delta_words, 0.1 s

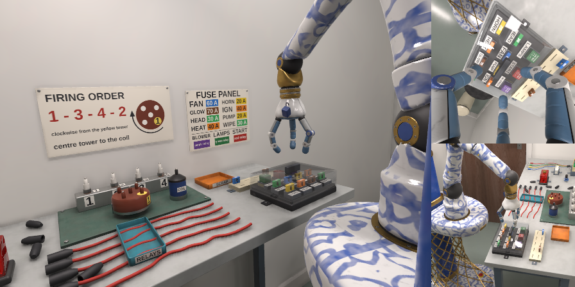R 224 154 737, 1 100 0, -59 1 80, 70, tips 0 -48 147, 36 21 147, -34 20 146. Base. Camera 304, -1 17 99, 100 6 0

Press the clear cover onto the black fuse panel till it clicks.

R right 7 up 23 near 9 tipaway 0 open 9t500499500i505503500m494503500 B500500500
